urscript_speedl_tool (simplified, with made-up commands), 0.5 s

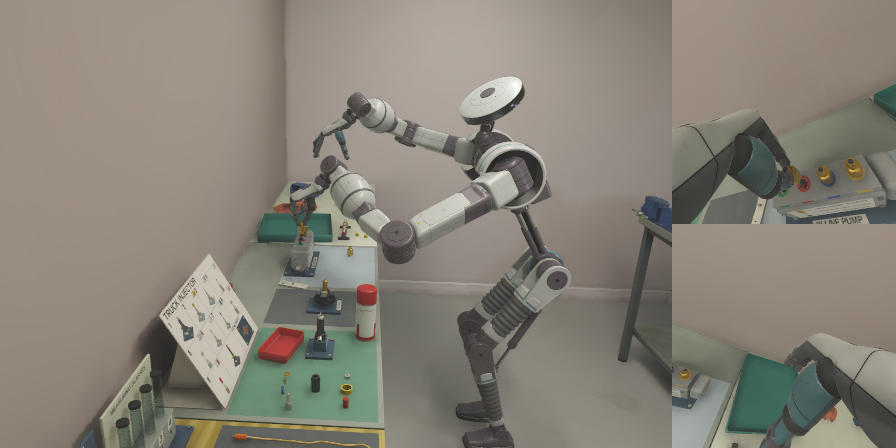R -14 426 2327, 0 100 0, -96 0 29, 119, tips 21 -14 152, 30 130 154, 6 130 155. L -129 638 2009, -4 100 -2, 98 5 19, 0, tips 22 -43 153, 25 -70 155, 9 -56 79. Base. Camera 834, 0 31 95, 100 -2 0

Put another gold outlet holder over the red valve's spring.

right: speedl(in_tool([0.000, 0.000, 0.000, 0.00, 0.00, 0.00]), a=5)
right: rq_move(0)
right: set_thumb([0.000, 0.000, 0.000])
right: set_index([0.000, 0.000, 0.000])
right: set_middle([0.000, 0.000, 0.000])
left: speedl(in_tool([0.000, 0.001, 0.016, 0.00, 0.00, 0.00]), a=5)
left: rq_move(255)
left: set_thumb([0.000, 0.000, 0.000])
left: set_index([0.000, 0.000, 0.000])
left: set_middle([0.000, 0.000, 0.000])
set_base([0.000, 0.000, 0.000])
